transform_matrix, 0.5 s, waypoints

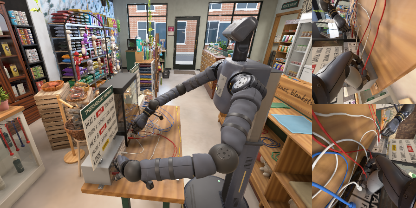R 636 39 925, 70 -5 -71, -1 100 -8, 0, tips 19 36 106, 19 57 108, 6 45 63, -10 43 56, -22 42 51. L 638 391 925, 70 -1 -71, 2 100 0, 1, tips 22 -35 105, 19 -57 107, 6 -45 63, -10 -43 56, -22 -42 51. Base. Camera 388 901 1526, 10 -91 -41, -99 -11 0
right matrix: -0.711 -0.011 0.703 0.636 -0.064 0.997 -0.049 0.039 -0.700 -0.080 -0.710 0.925; gripper: 0.000; thumb: 0.019 0.036 0.106; index: 0.019 0.057 0.108; middle: 0.006 0.045 0.063; ring: -0.010 0.043 0.056; little: -0.022 0.042 0.051
left matrix: -0.711 0.015 0.703 0.638 0.008 1.000 -0.013 0.391 -0.703 -0.003 -0.711 0.925; gripper: 0.001; thumb: 0.022 -0.035 0.105; index: 0.019 -0.057 0.107; middle: 0.006 -0.045 0.063; ring: -0.010 -0.043 0.056; little: -0.022 -0.042 0.051
base: 0.000 0.000 0.000

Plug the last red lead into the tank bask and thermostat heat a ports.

right matrix: -0.713 -0.015 0.701 0.635 -0.067 0.997 -0.046 0.039 -0.698 -0.079 -0.712 0.928; gripper: 0.003; thumb: 0.019 0.033 0.106; index: 0.019 0.058 0.109; ring: -0.010 0.044 0.055
left matrix: -0.711 0.015 0.703 0.636 0.008 1.000 -0.013 0.391 -0.703 -0.004 -0.711 0.927; gripper: 0.003; thumb: 0.022 -0.033 0.106; index: 0.019 -0.058 0.107; middle: 0.007 -0.045 0.062
base: 0.000 0.000 -0.001
